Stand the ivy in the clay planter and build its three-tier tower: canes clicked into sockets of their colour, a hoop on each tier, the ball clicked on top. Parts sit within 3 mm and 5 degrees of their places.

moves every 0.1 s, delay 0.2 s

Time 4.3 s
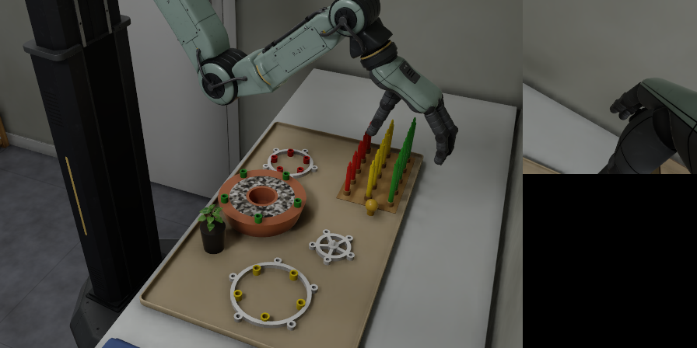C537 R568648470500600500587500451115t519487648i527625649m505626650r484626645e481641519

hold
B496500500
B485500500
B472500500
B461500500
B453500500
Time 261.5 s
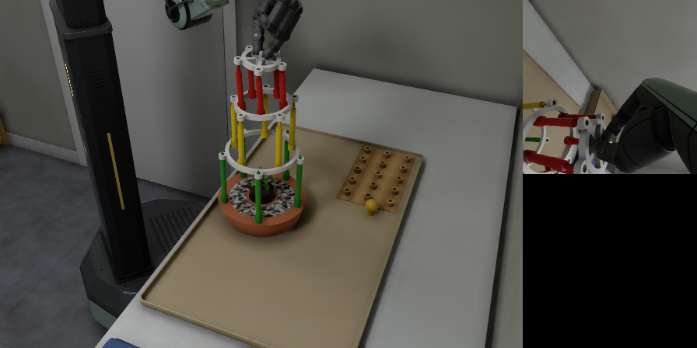C537 R500620508465582454579499438000t520544649i522567650m508554576r487552568e453632595

hold
R500500501
R500501500
R500503500
R500504500
R501504501499500499500
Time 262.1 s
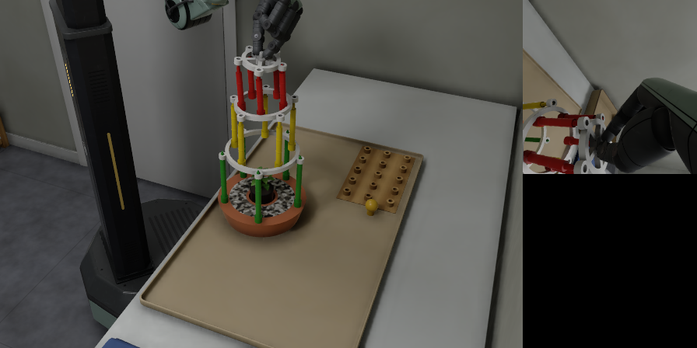C537 R500621508465582454579499438000t520544649i522567650m508554576r487552568e453632595

R501504501
R500504500499500499500
R500504500499500498500
hold
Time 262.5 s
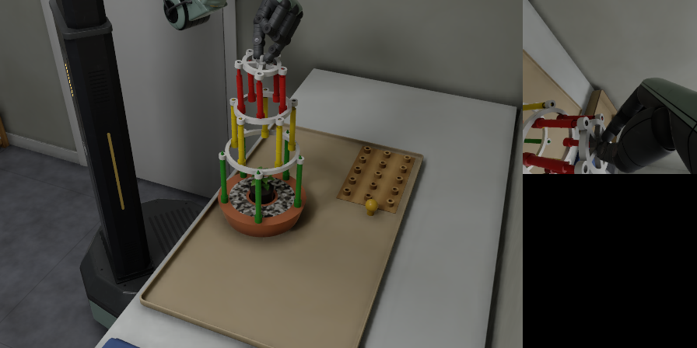C537 R501623508466582454579498438000t520544649i522567650m508554576r487552568e452633597

hold
R500500500
hold
R500500501
hold
R500501501499500499500
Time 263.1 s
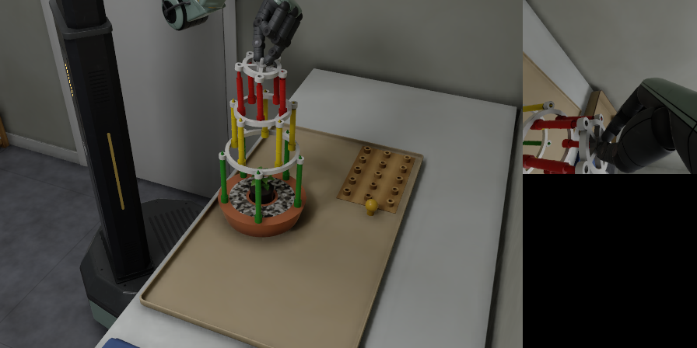C537 R501624508467582453579496438000t519544649i522567650m508554576r487552568e451633598

R500502500499499498500
R499503501499499497500
R498504501498499496500
R499504500498499497500
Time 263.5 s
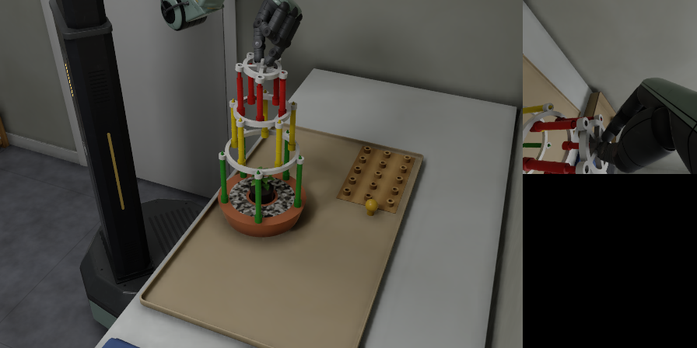C537 R501624509469582452579494439000t519544649i522567650m508554576r487552568e450634599

R499504500499499498500
R500505500499499498500
R500505500
R500505500
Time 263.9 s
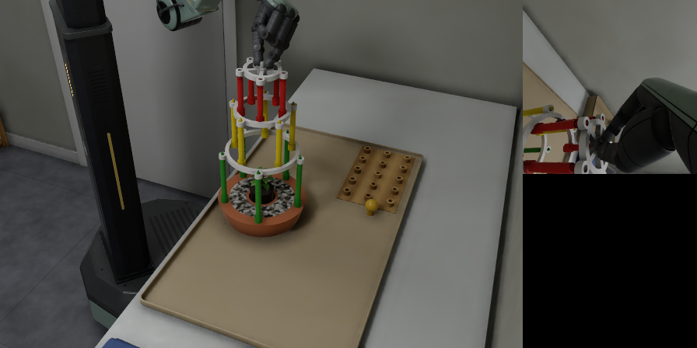C537 R501626509474582450580489440000t519544649i522567650m508554576r487552568e447635601

R500504500
hold
hold
R501506499
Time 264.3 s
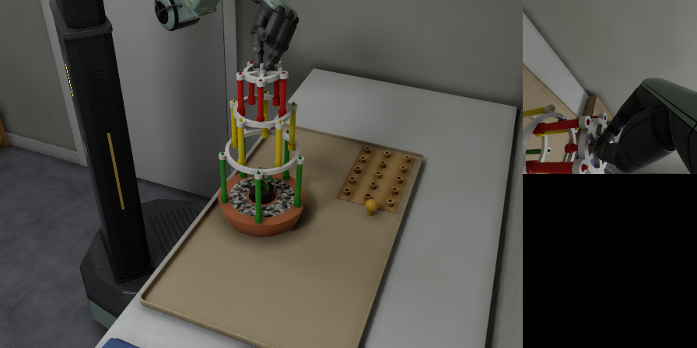C537 R501627509475582449580488441000t520544649i522566650m508554576r487552568e445636603

R501509499
R500512500
R500515499
R501518499
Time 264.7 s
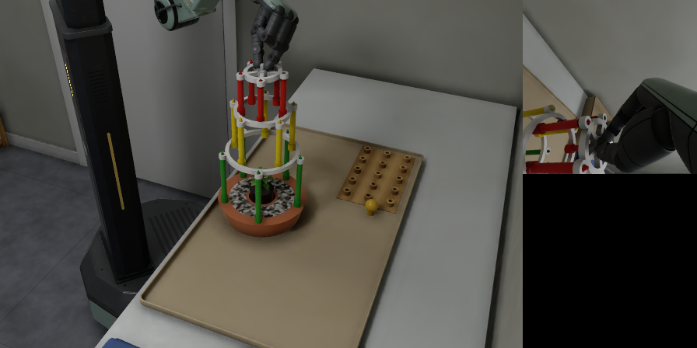C537 R501627509475582448580487441000t520544649i522566650m508554576r487552568e445636603

R501520499
hold
R500516498
R500511498
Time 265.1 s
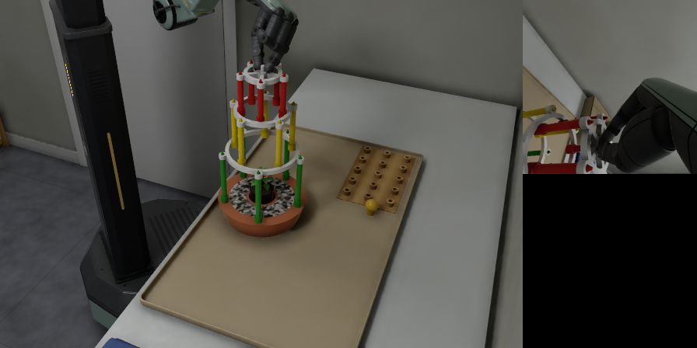C537 R501628509475581447579486441000t518545648i522567650m508554576r487552568e444636605

R500505498
R500501498
R500499499
R500499499
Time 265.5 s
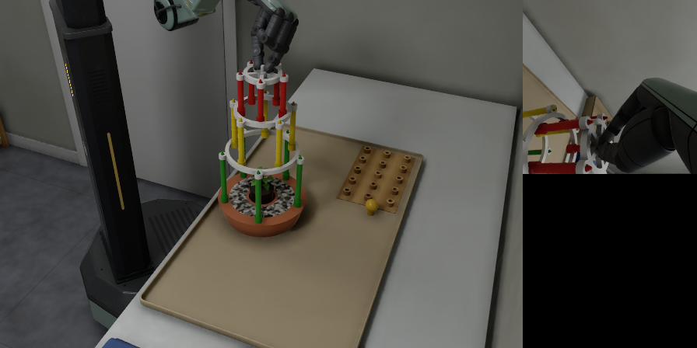C537 R501628509475582449580487441000t518545648i522567650m508554576r487552568e445636604

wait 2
Rt500506498i501493498
Rt500502499i500498499
Rt500499500i500501500
hold
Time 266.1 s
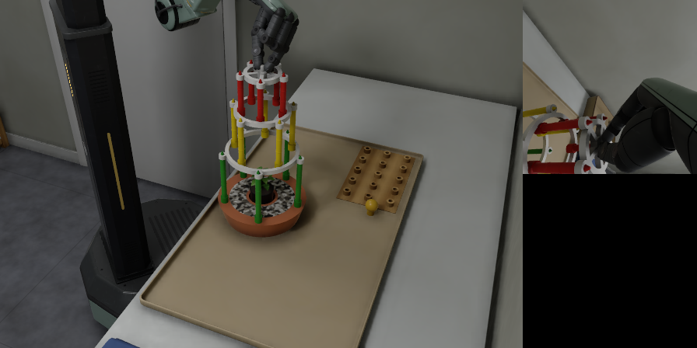C537 R501628509474582450580489441000t519544649i522567650m508554576r487552568e445636603

Ri500501500
Rt501499500i500501500
Rt500497500i499503500
Rt500493500i499507500m500499503r500499503
Rt500492500m500500505r500499506
Rt500496500m500499509r500499506
Rm500499507r500499506
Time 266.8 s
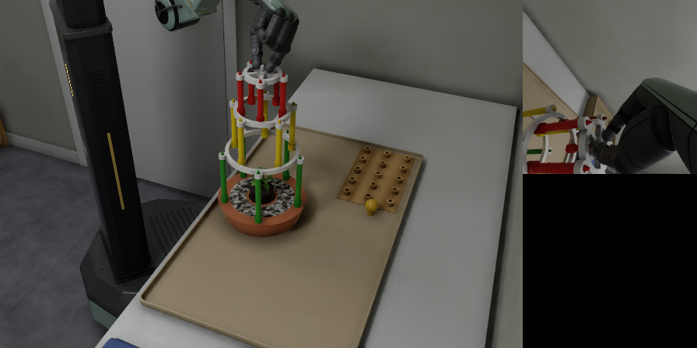C537 R501628509474582450580489441004t519540649i521571650m508554577r487551569e445636603

Rt501501500m500501504r500498505
R501499500m500500503r500498504
R507490500t500501500m500500503r500499503
R515482500
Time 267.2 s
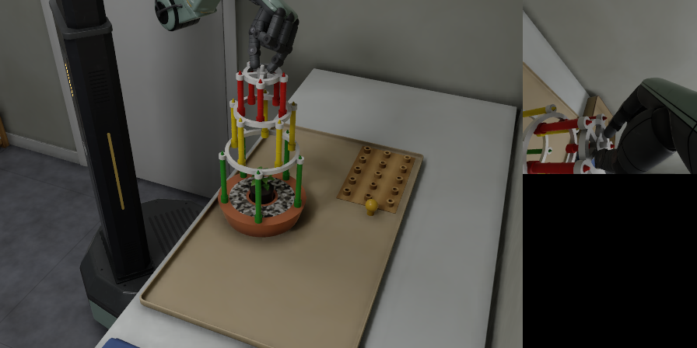C537 R501628509474582450580489441009t519536649i521576650m508553585r487549577e445636603

R529486499500498500500m500500502
R542496499500496500500
R548504499500496500500
R547509499500496500500
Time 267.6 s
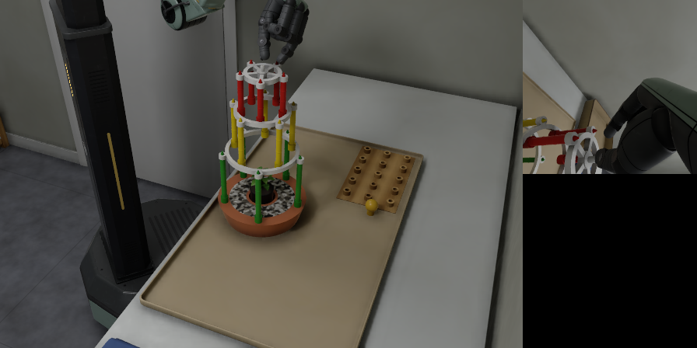C537 R508623508475582449580489442008t519537649i521576650m508553588r487548580e451633599

R544517500500496499500
R540525500500496499500
R531534499500495499500
R521541499500495499500
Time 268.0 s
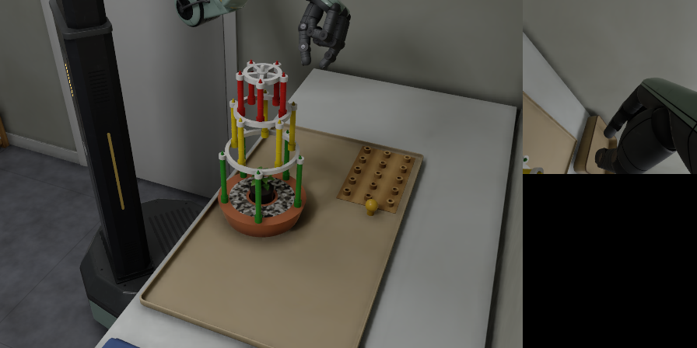C537 R529627508477583448584489446008t519537649i521576650m508553589r487548580e460630596

R511547500500495499500
R503549500499495499500
R499547500499496499500
R498543501500497499500
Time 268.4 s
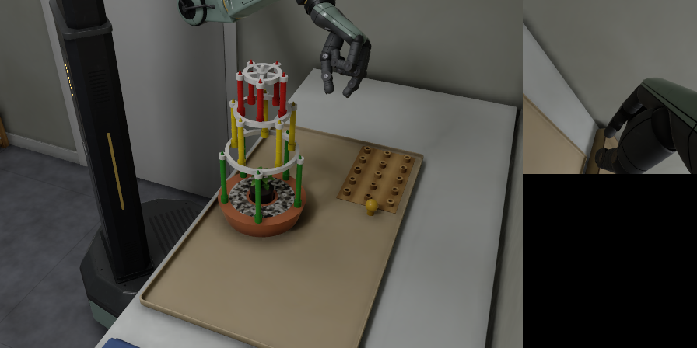C537 R540644508481583447587490452008t519537649i521576650m508553589r487548580e460631598

R499534501500497499500
R499523500
R499511500
R499504500
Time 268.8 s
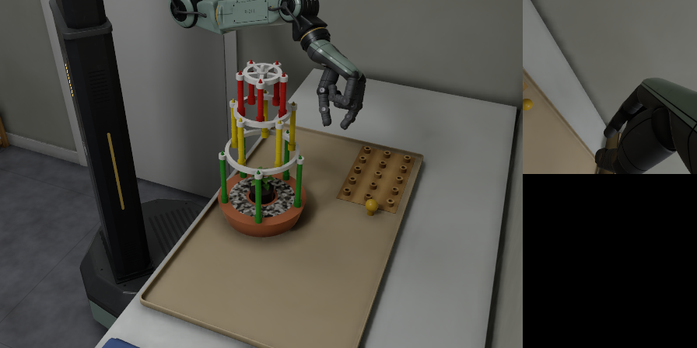C537 R540662508484583446589489456008t519537649i521576650m508553589r487548580e455633602

hold
hold
hold
R500504500e500504500
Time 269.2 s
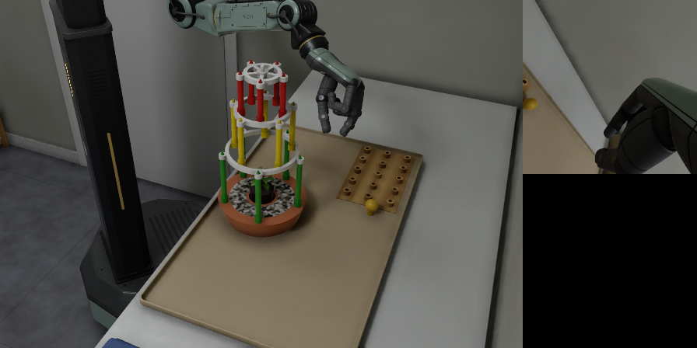C537 R540666508485583446589488457008t519537649i521576650m508553589r487548580e454634602

R500511500e500511500
R500518500e500518500
R500524500e499521500
R500525500e499521500
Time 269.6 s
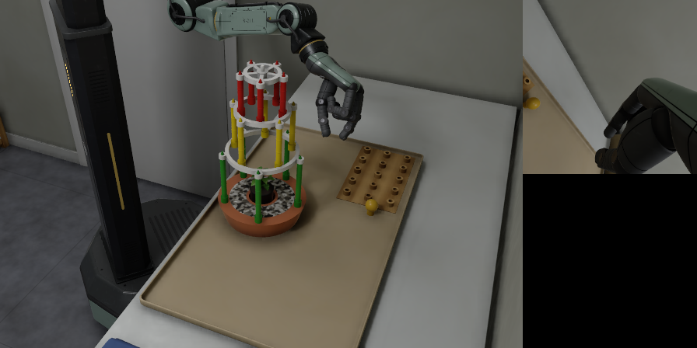C537 R540669508485583446589488457008t519537649i521576650m508553589r487548580e454636602

R500522500e499520500
R500519500e500520500
R500520501e500520500
R500520500e500520500
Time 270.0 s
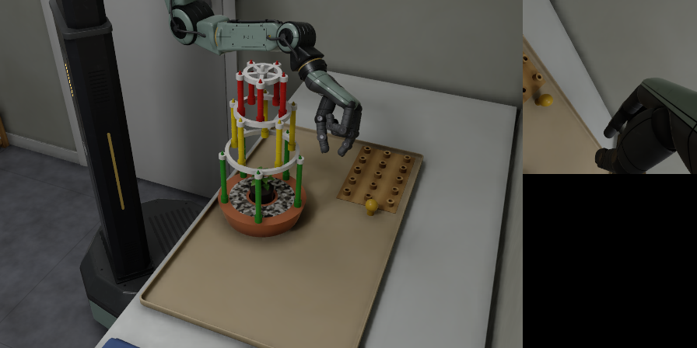C537 R540680507485583446589488457008t519537649i521576650m508553589r487548580e454645602

R500520500e500520500
R500517500e500520500
R500510500e501517499
hold
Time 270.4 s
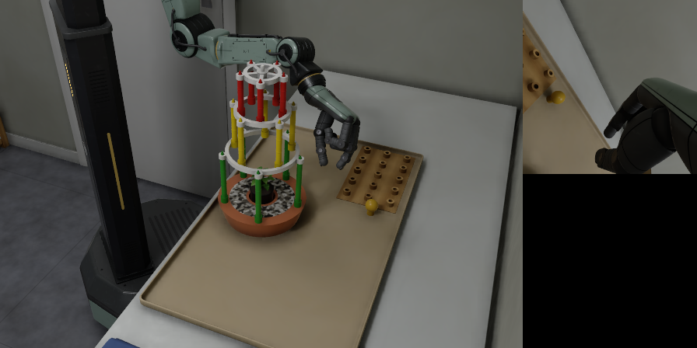C537 R540689508485583446589488457008t519537649i521576650m508553589r487548580e454654603

hold
hold
hold
R505504500503501499500t500499500i500501500
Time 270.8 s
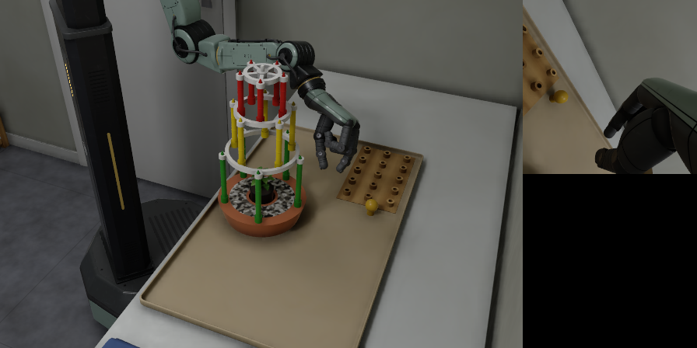C537 R540690507485583446589488457008t519537649i521576650m508553589r487548580e454658602

R512507499507502497500t500496500i499504500
R519510497511504496500t500492500i499508500
R523512496513506495500t500490500i499510500
R525513496514506494500t500491500i499509500
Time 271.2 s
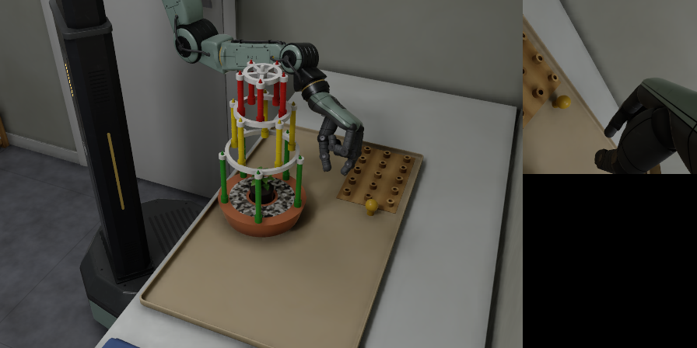C537 R543693507486587452588489454012t519534649i520578650m508553589r487548580e456657600

R525514496514506493500
R524514496514506493500
R523514497515505494500
R522515497514505494500
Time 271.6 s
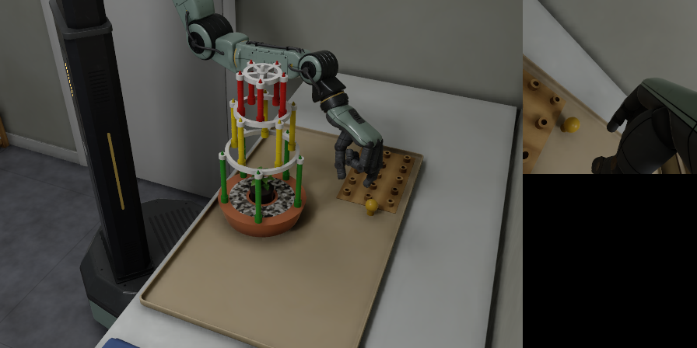C537 R554699506490596473582493443027t519524649i520588650m508553589r487548580e466651592

R519515497513505494500
R513513497510504494500
R507509498507503495500
R503505500504502498500
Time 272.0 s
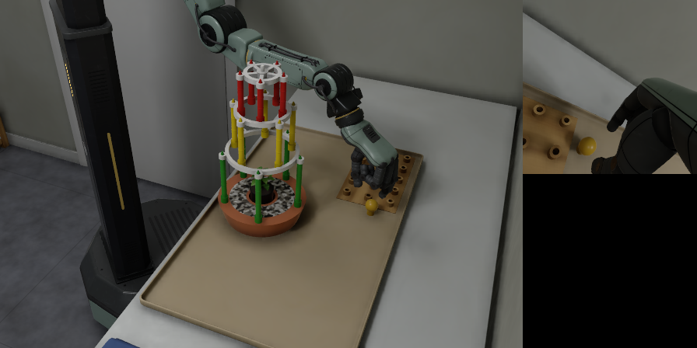C537 R564706506497600495577499436028t519524649i519588650m508553589r487548580e475641582

R501501500
hold
hold
R499508501500499499500
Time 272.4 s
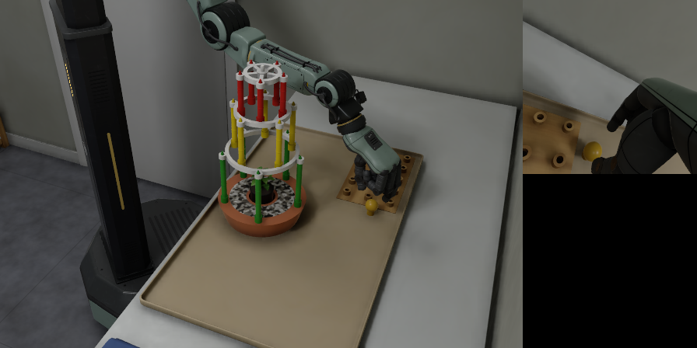C537 R565708506499600500575501434028t519524649i519588650m508553589r487548580e477638579

R499515501
R499516501
R500513500t500503500i500497500
R500513501t501506499i501494499r500500499
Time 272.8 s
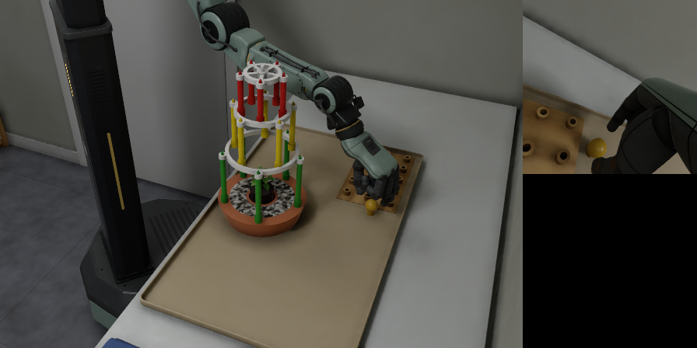C537 R565712506500600500576500435028t519524649i519588650m508553589r487548580e477638579

R500512501t500502500i500498500r500500501
R500507500r500500501
hold
hold
